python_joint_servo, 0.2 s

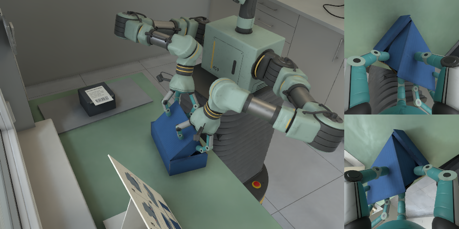R joints 105 11 -86 123 -127 100 86, 392 60 114, 30 21 -93, -95 10 -29, 59, tips 0 -38 140, 33 19 139, -32 19 139. L joints 102 57 -87 121 -103 91 7, 436 192 114, 13 -34 -93, 84 -47 29, 60, tips 0 38 139, 33 -19 140, -33 -20 140. Torso joints 180. Base. Camera 980 739 839, -50 -60 -63, -79 61 4
right.servo_j([1.825, 0.199, -1.507, 2.147, -2.214, 1.750, 1.507])
right.gripper.move(0.059)
right.move_thumb(0.000, -0.038, 0.140)
right.move_index(0.033, 0.019, 0.139)
right.move_middle(-0.032, 0.019, 0.139)
left.servo_j([1.781, 1.002, -1.523, 2.117, -1.801, 1.581, 0.117])
left.gripper.move(0.060)
left.move_thumb(0.000, 0.038, 0.139)
left.move_index(0.033, -0.019, 0.140)
left.move_middle(-0.033, -0.020, 0.140)
torso.move(0.180)
base.move(0.000, 0.000, 0.000)

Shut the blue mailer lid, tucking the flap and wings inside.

right.servo_j([1.841, 0.158, -1.551, 2.185, -2.286, 1.770, 1.567])
right.gripper.move(0.056)
right.move_thumb(0.000, -0.036, 0.139)
right.move_index(0.030, 0.017, 0.139)
left.servo_j([1.751, 1.045, -1.514, 2.187, -1.845, 1.513, 0.150])
left.gripper.move(0.056)
left.move_thumb(0.000, 0.037, 0.139)
left.move_index(0.032, -0.019, 0.140)
left.move_middle(-0.031, -0.016, 0.139)
